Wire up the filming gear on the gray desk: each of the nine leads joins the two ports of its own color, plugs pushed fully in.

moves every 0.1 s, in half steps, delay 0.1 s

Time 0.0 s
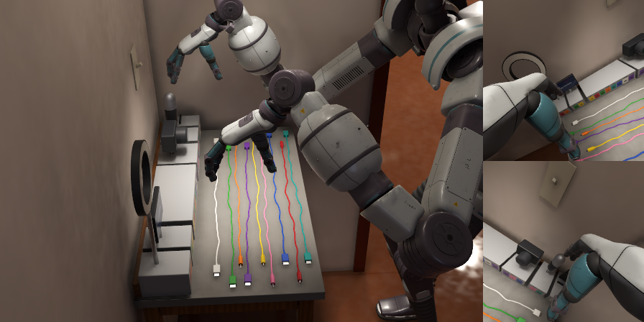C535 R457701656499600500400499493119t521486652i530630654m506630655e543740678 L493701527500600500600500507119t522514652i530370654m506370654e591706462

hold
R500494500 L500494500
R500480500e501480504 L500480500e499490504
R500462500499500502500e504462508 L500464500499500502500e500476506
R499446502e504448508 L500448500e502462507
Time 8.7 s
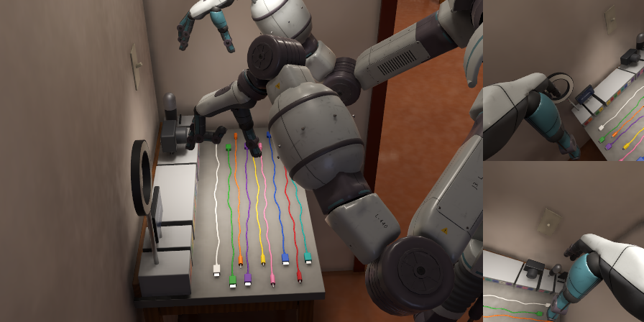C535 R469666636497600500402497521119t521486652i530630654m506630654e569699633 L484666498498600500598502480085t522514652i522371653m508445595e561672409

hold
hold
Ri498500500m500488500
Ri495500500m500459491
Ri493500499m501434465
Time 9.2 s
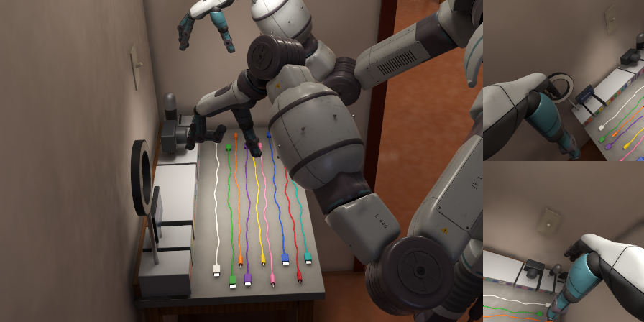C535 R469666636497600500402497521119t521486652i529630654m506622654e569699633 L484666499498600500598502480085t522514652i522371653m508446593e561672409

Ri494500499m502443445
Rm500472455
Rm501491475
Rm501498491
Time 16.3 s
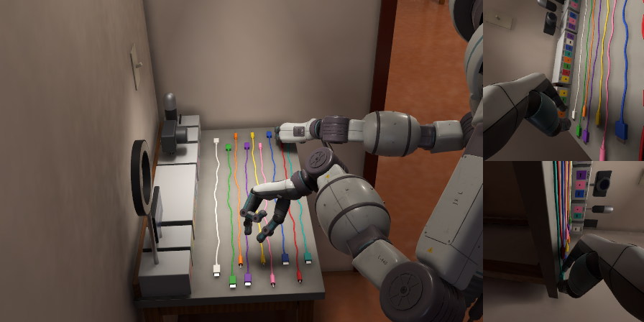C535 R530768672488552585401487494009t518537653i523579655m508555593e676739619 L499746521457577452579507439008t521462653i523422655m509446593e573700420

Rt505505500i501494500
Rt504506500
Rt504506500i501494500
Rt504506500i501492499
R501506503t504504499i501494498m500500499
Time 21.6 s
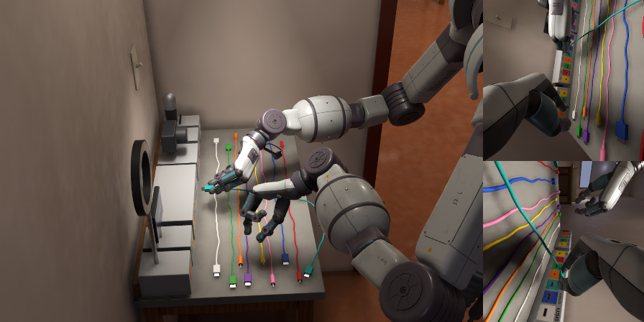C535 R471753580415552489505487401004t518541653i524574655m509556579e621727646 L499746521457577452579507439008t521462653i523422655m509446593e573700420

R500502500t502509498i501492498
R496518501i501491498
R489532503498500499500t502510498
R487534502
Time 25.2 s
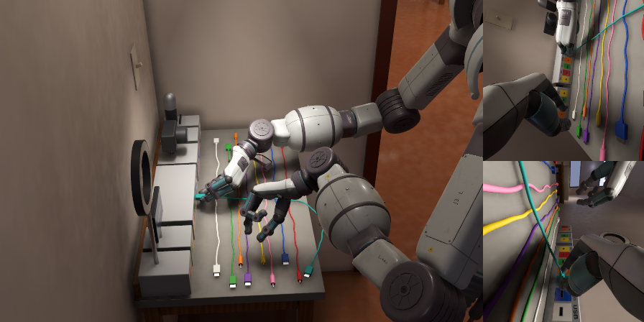C535 R463761580416551483504476403002t518542652i525573655m509556579e615728638 L500746521457576452579507439008t521462653i523422655m509446593e573700420

R487502500497500501500t507534486i506467485
R485502500496500501500t508537484i507465483
R482504498496500501500i507464482
R479504500496500501500
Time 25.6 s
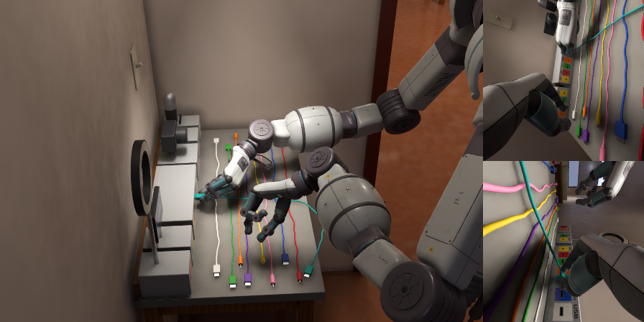C535 R463761580416551482504474404001t517543652i524573655m509556579e615729637 L500746521457576452579507439008t521462653i523422655m509446593e573700420

R475506499
R474506502
R474506502
R479504502
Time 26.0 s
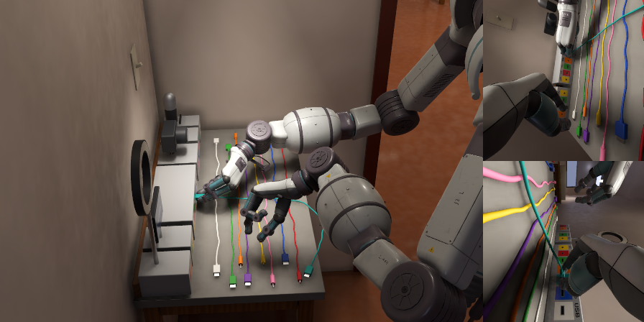C535 R461761580416550481505472404001t517543652i524573655m509556579e613729636 L500746521457576452579507439008t521462653i523422655m509446593e573700420

hold
R480504504
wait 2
R487502502t504519494i503480493
R494500500t499500500i500499500
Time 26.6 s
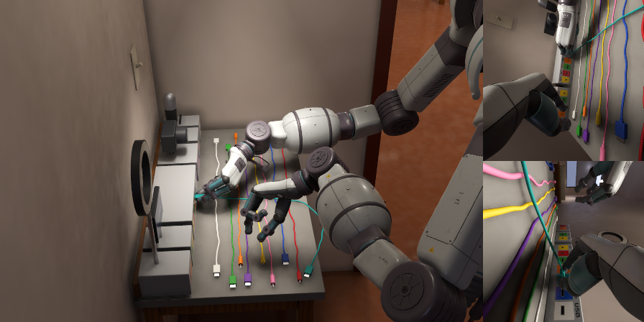C535 R461761579416550481505472404001t517543652i524573655m509556579e613729636 L500746521457576452579507439008t521462653i523422655m509446593e573700420

R506500500504500499500t500499500i500501500
R519502500511500499500
R534502498517500499500t501500499i500500499
R543502497521500500500
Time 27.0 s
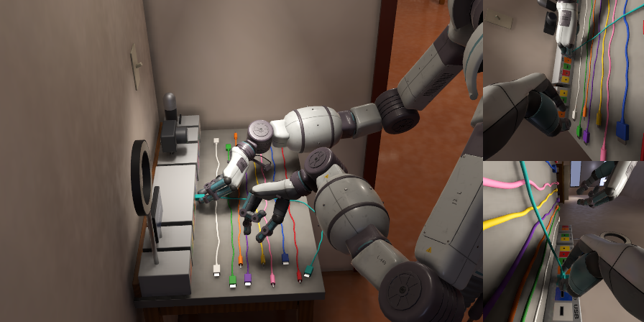C535 R464761579416552484504478403005t516540652i524576655m509556579e615728638 L499747521457577452579507439008t521462653i523422655m509446593e573699420

R530500499515500500500t501499500i500502500
Rt502498500m500499503
Rt503498501m500499504
Rt504499501i500499500m500499513
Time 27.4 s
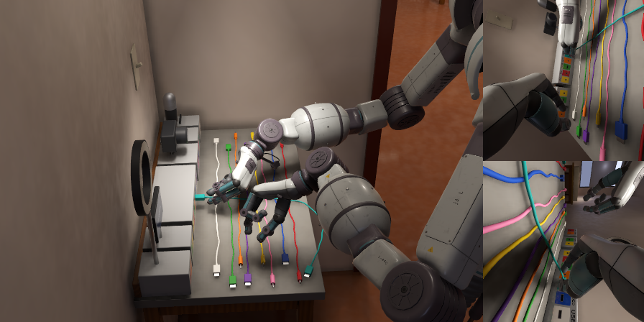C535 R469762579416553489504486401007t518539652i524577655m509555580e619728643 L500746521457576452579507439008t521462653i523422655m509446593e573700420

Rt503502501i500495500
R500498500t501503501m500500508
Rt500504500i500496500
Rt500504500
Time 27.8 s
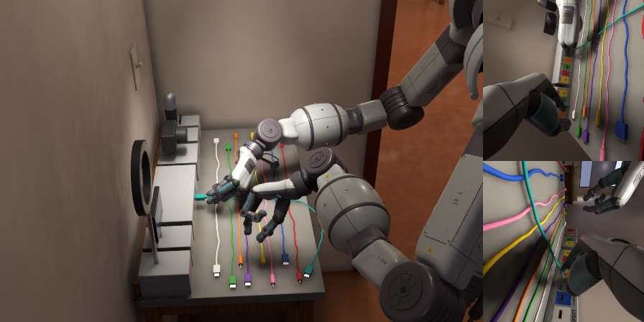C535 R469762579416553489504486401003t521541653i524573655m509554592e619728643 L499746521457577452579507439008t521462653i523422655m509446593e573700420

Rt501504499i501495499
Rt502515495i503484494m500500497
Rt500501500i500501500m500500501
R500498500t500505499i500496499m500500499
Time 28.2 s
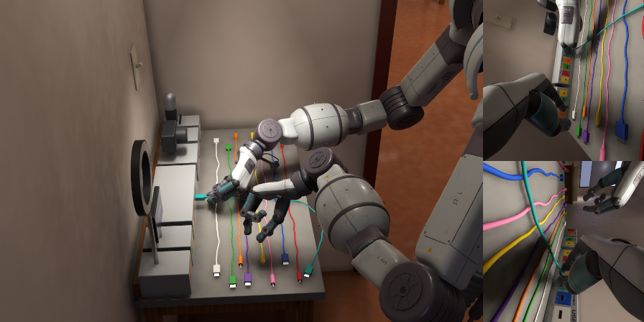C535 R468762579416553489504486401000t522547652i525566653m509554591e619728643 L499746521457577452579507439008t521462653i523422655m509446593e573700420

R497498501t501513495i502487495m500500497
R495498503t502521492i504478491
R492496500t501517494i503483493m500500496
R490496499t500514495i502487495m500500496
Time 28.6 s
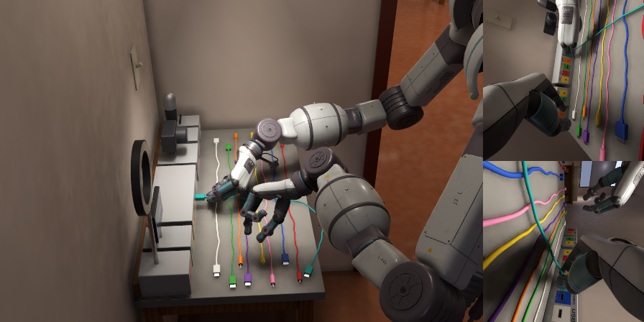C535 R468761580416553489504486401000t523548652i525565653m509554589e618728642 L499746521457577452579507439008t521462653i523422655m509446593e573700420

R487498500t500511496i502490496m500500496
R483498501t499505499i500496499m500500496
R476498503t499501500i500499500m500500496
R472500504m500500496
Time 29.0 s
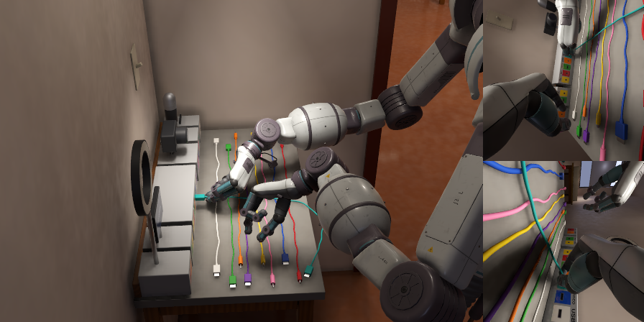C535 R467761579416553489504486401000t523548652i525565653m509555583e617727642 L500746521457576452579507439008t521462653i523422655m509446593e573700420

R467500504m500501497
R465500506i500499500m500501499
R464502508t499505499i500499500 L496506501500500500500
Ri500498500m500500499
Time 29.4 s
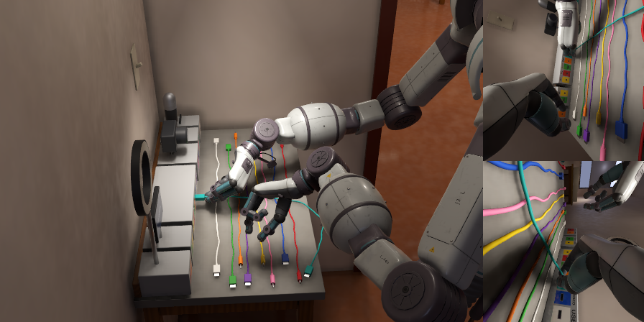C535 R467761579416553488505486401000t524545653i526564653m509555580e616727642 L500746521456576452579507439008t521462653i523422655m509446593e573700420

R473500506
R482498505i499500500
R484498503t498504499
Rt498503499i499502501m500500501
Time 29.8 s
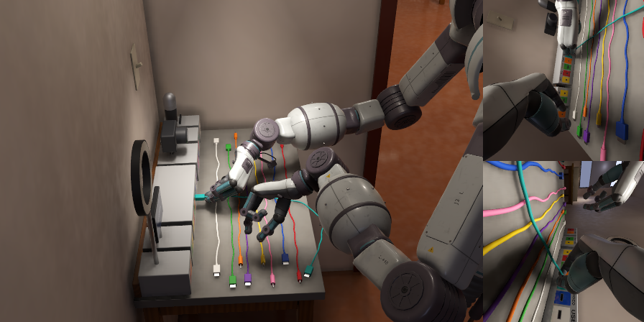C535 R467761579416553488505486401000t524545653i526564653m509555579e616727642 L499746521456576452579507439008t521462653i523422655m509446593e573700420

R482496503t498502499i499503501m500500503
Rm500499504
Rm500499504
Rt499504499i500501501m500500503
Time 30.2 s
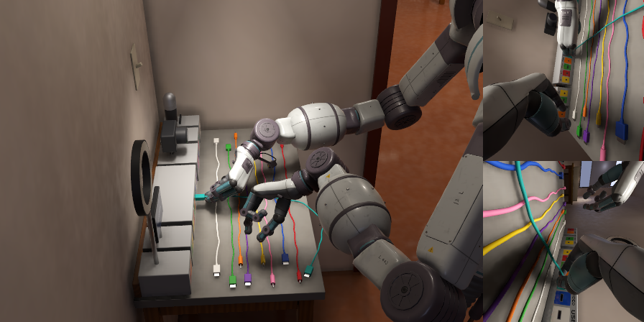C535 R467761579416553489504486401000t523544653i526564653m509555583e616727642 L500746521456576452579507439008t521462653i523422655m509446593e573700420

Rt499508498i500498500m500500501
Rt500513496i501493498m500501498
Rt499512496i500495498m500500496
Rt499509497i500498499
Rt499507498i500499500m500500497
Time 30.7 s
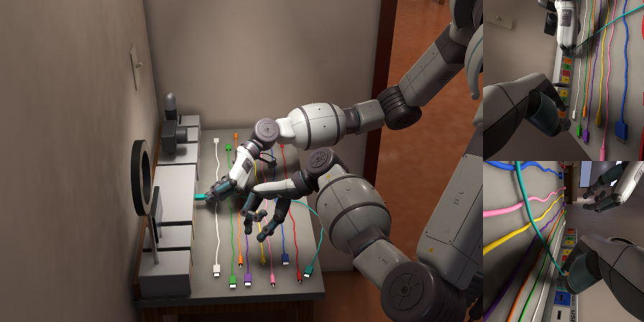C535 R467761579416553489504486401000t524545653i526563653m509555582e616727642 L500746521456576452579507439008t521462653i523422655m509446593e573700420

R486498504t499505499i500501501m500501500
R491500503t498500500i498507502m500500506
R493500502500500500500t498495500i498513502m500500507
R498500499t498494500i498513502m500500508
R503502499t498494501i499509501m500501505
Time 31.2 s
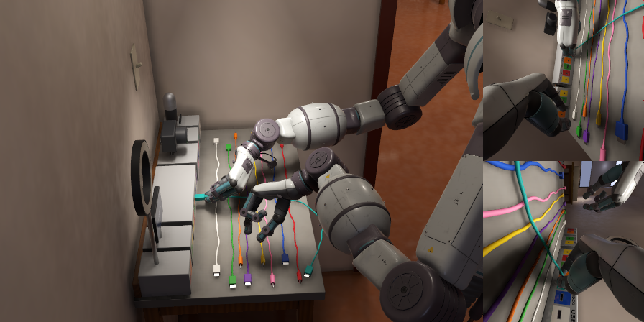C535 R466761579416553489504486401000t523544653i524570654m509555585e616727642 L499746521456576452579507439008t521462653i523422655m509446593e573700420

R504504499t498496500i499503500m500500503
R504498501m500500502
R506498502t500501500 L500498500
R510496501m500500502
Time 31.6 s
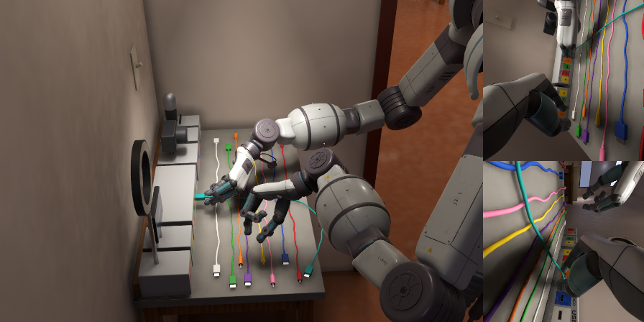C535 R467762579416553489504486401008t521538653i523577655m509555591e617727642 L499747521457576452579507439008t521462653i523422655m509446593e573700420

R516494501m500499502
R519490500
R516488501
R518480503501502498500 L500500500
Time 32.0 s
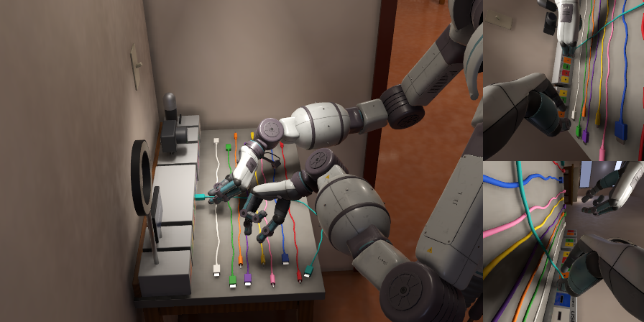C535 R470761579416553489504486401007t521539653i523577655m509554593e620728644 L499747521457576452579507439008t521462653i523422655m509446593e573700420

R522476511501504496500
R525472527504512493500
R526472544508520488500 L500500500
R526470556509528484500
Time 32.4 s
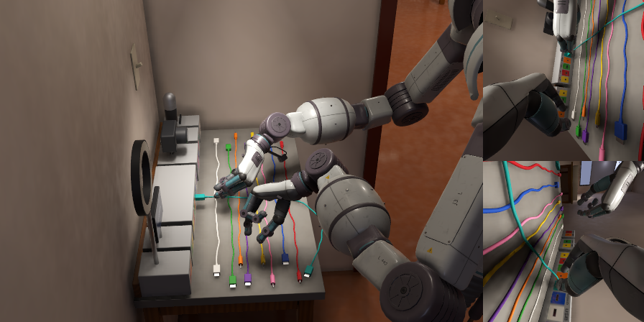C535 R475757582417556493500487401006t521539653i523577655m509554593e624727648 L499747521457576452579507439008t521462653i523422655m509446593e573700420

R527470561508532482500t500499500 L501500498
R526472565508534482500
R527476567505536483500e531520476 L500500500
R526480569503536484500e529522469
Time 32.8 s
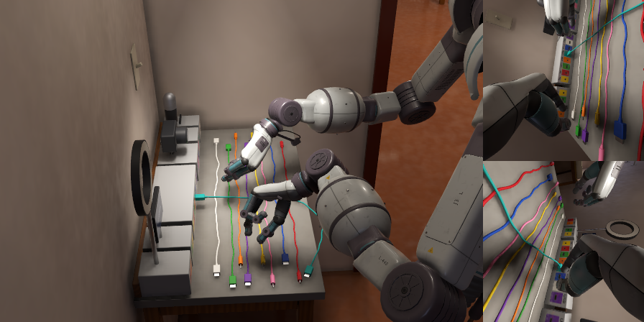C535 R481751596426566514477495403007t521538653i523577655m509554593e631728649 L500747521456576452579507439008t521462653i523422655m509446593e574700420

R526484569503536484500 L502502501
R524482570503538484500
R528488570500538485500
R528492572497538489500
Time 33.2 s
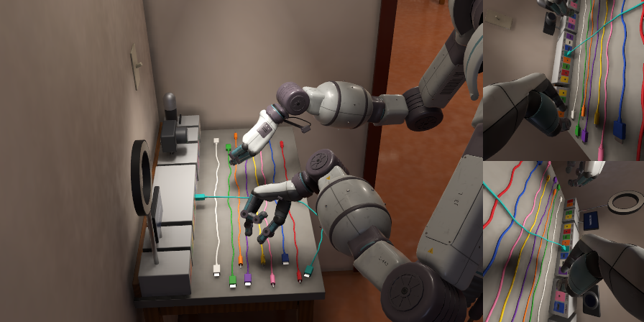C535 R488747611441573533452500412007t521538653i523577655m509554593e636732644 L500747521456576452579507439008t521462653i523422655m509446593e574700420

R529496574497540491500i500501500e520516471 L500500500
R528498576498540493500e521516467
R528500576497540495500e523514467
R530504577496538499500e525514468 L500500500
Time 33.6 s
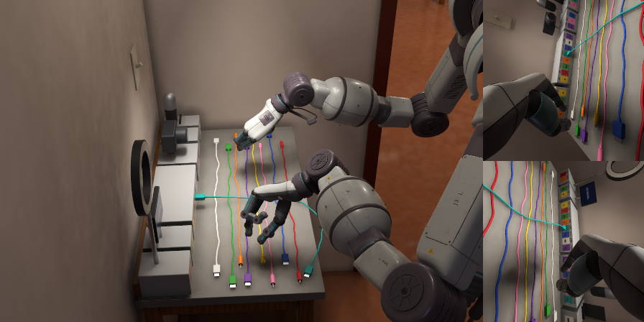C535 R495746628457578545429502429008t521538653i523578655m509554593e641734640 L500748521456576452579507439008t521462653i523422655m509446593e574700420

R530508577496538501500
R532514577497540503500
R530510577500540508500 L498498499
R531514575500538508500
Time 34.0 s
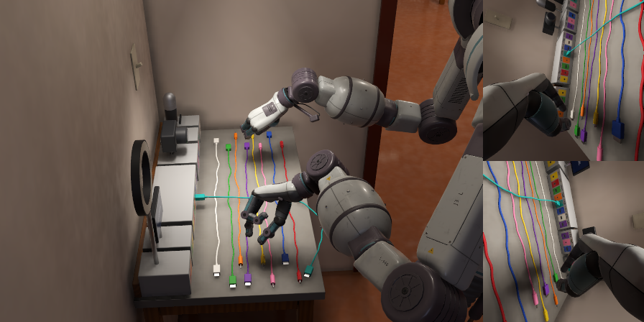C535 R502747645470580552412499452008t521538653i523578655m509554593e646737633 L500748521456576452579507439008t521462653i523422655m509446593e574700420

R531514575501538509500
R531516575503538511500t501499500 L500500500
R532518573505538512500e526508470
R525516560505532510500t500499500e519504487
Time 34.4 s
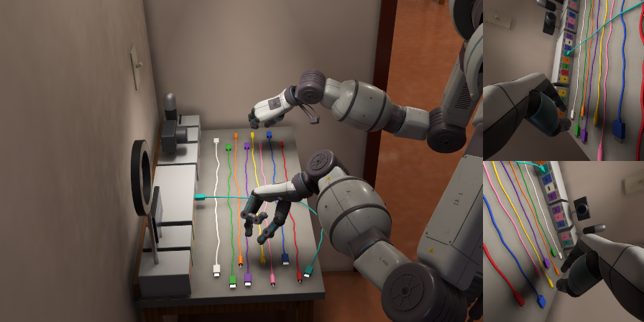C535 R510751663482578559402491482008t521538653i523578655m509554593e653740624 L500748521456576452579507439008t521462653i523422655m509446593e574700420

R519510548504524508500
R511510526503514503500
R503502509 L500500500
hold
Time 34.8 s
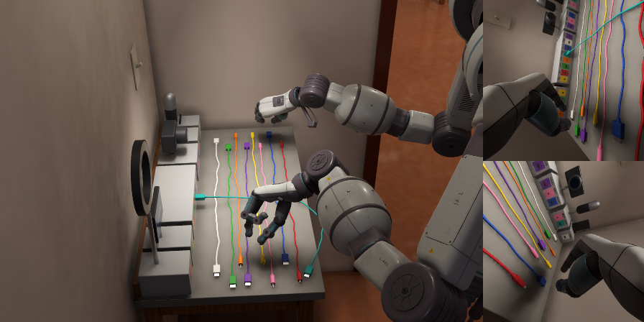C535 R514752672487577563401486497009t521537653i523578655m509554593e654741622 L500748521456576452579507439008t521462653i523422655m509446593e574700420

hold
R501518498506500502500e512498510
R503536499512502502500e524496518
R507556498516502501500e524500497
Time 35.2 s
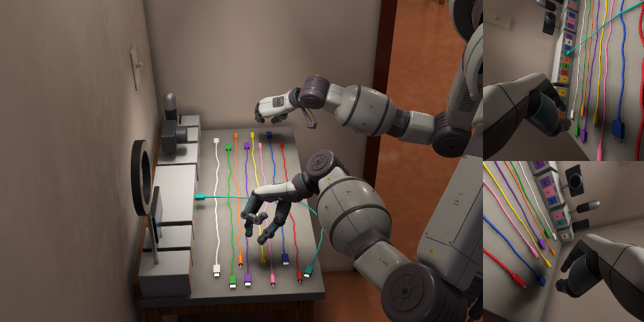C535 R514755672487574566401486497009t521537653i523578655m509554593e657741623 L500748521456576452579507439008t521462653i523422655m509446593e574700420

R506562495518502502500e520504475
R506558495515500500500e517502486
R501540496508500500500e511500499
R502524501e505498510
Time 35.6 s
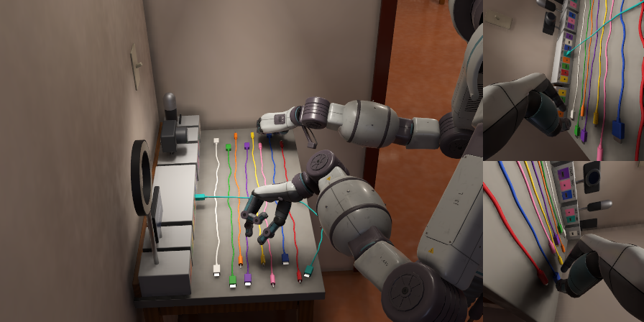C535 R515765672488567573401486497009t521537653i523578655m509554593e660741620 L500748521457576452579507439008t521462653i523422655m509446593e574700420

R502516501e505496516
R501512503t503500500e504496514
Rt504501500i500499500
Rt504504500i500496500
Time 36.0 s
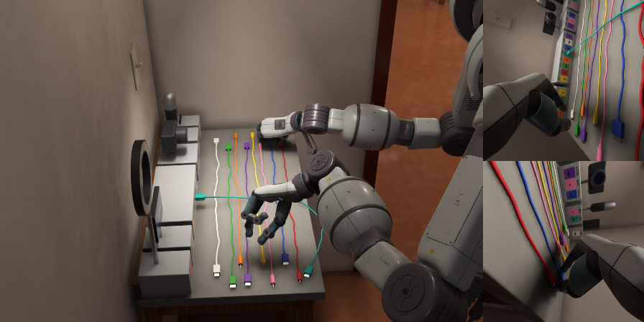C535 R515767672488566574401486497008t517538653i523578655m509554593e660740623 L500748521456576452579507439008t521462653i523422655m509446593e574700420

Rt504504501i500496500
Ri500495500
Rt504500500i500498499
Rt505505498i501494498m500500498
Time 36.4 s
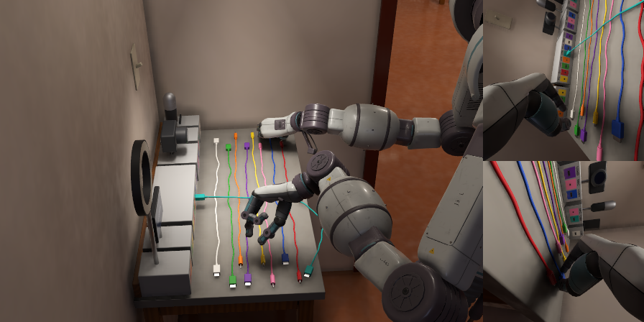C535 R515768672488566574401486497004t517540653i524576655m509554593e660740623 L500748521456576452579507439008t521462653i523422655m509446593e574700420

Rt506511497i502489496m500499496
Rt505514496i502486496
Rt505513497i502487496m500500496
Rm500500496
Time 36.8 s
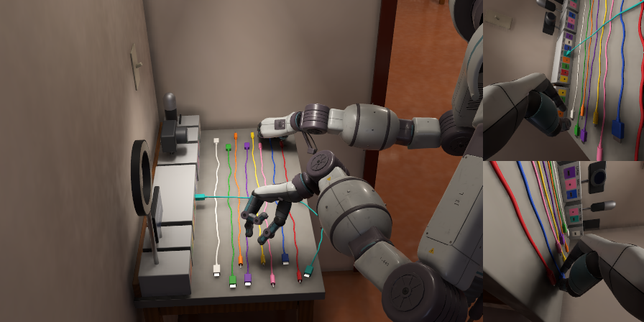C535 R514768672488566574401486497002t517541652i524574654m509554590e660740623 L500748521456576452579507439008t521462653i523422655m509446593e574700420

Rm500500496
Rm500500496
hold
Rm500500496
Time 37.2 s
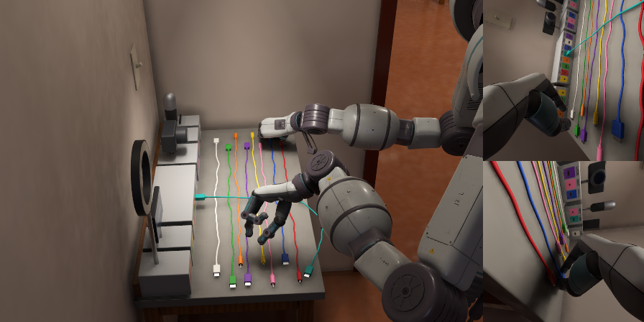C535 R514768672488566574401485496002t517542652i524574655m509554584e661740623 L500748521456576452579507439008t521462653i523422655m509446593e574700420

R502500501
R501492498m500500497
R500480494i502487496m500501498
R499468489t503508498i501491498m500501498
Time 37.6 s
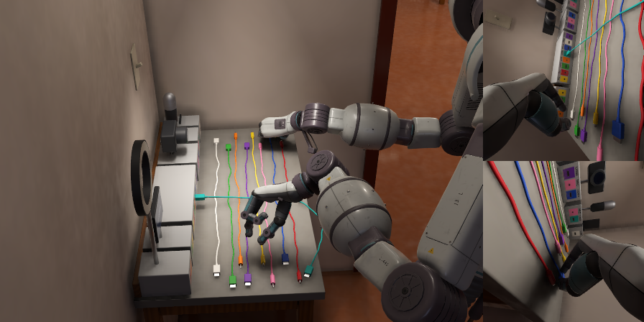C535 R515767672488566574401486497002t519541653i524574655m509554581e661740623 L500748521456576452579507439008t521462653i523422655m509446593e574700420

R495466482497494495500t503505499i501495499m500502498
R489468474493486489500t502505499m500501499
R482466465488478486500i501494498
R475468459485474483500t501508498i501492497
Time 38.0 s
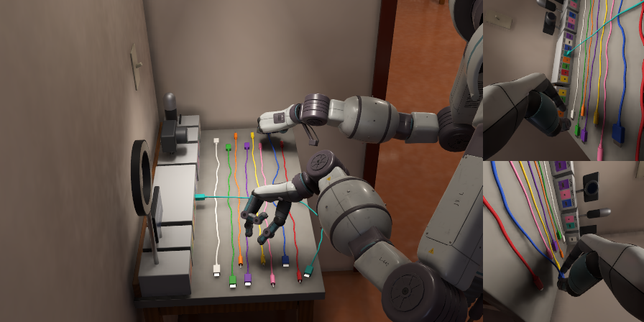C535 R513760667486569571401490490004t519541653i524575655m509556579e659739627 L500748521456576452579507439008t521462653i523422655m509446593e574700420

R472468456486472479500t501509497i501491497
R472468456486472479500t501511497i501490497
R471470451486472479500t502512497i502489497
R470474449488470479500t502513496i502487496
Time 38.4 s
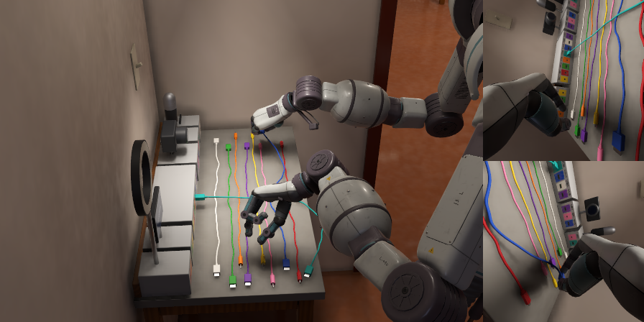C535 R507753657483577561404502471004t518541653i524574655m509556579e652735641 L500748521456576452579507439008t521462653i523422655m509446593e574700420

R469476446490470480500
R467478444491468481500
R466480441493468481500
R466482441495468482500
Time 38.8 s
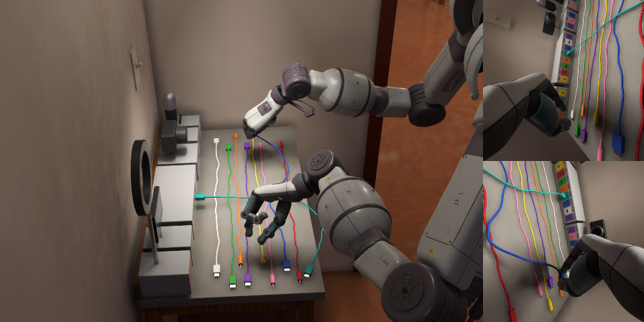C535 R501748645481583553415513450003t518541652i524574655m509556579e640730649 L500748521456576452579507439008t521462653i523422655m509446593e574700420

R467486439496466486500
R465492437496464492500
R467496437497464495500
R467500437498464499500e461492496
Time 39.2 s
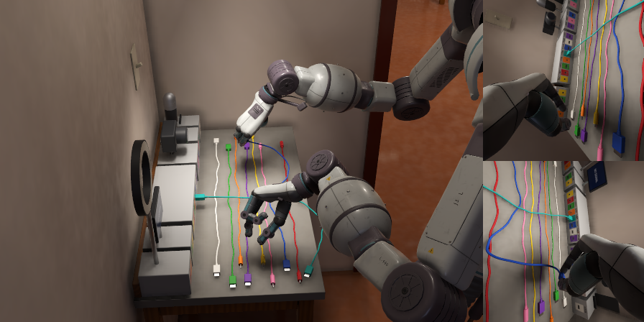C535 R493746631476585547431519430003t518541652i524574655m509556579e627725652 L500748521456576452579507439008t521462653i523422655m509446593e574700420

R469502438497462503500e470494495
R473506439496464505500e480496496
R476504444496466511500
R481510448493466515500
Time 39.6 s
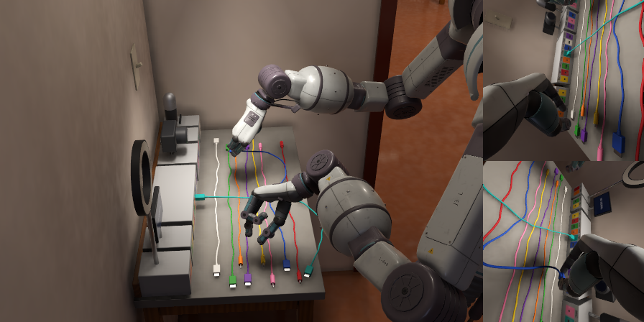C535 R486746618463585538452517414003t518541652i524574655m509556579e620724651 L500748521456576452579507439008t521462653i523422655m509446593e574700420

R482512450491466516500
R480512450490466518500
R478512451490468518500
R476512455488470519500
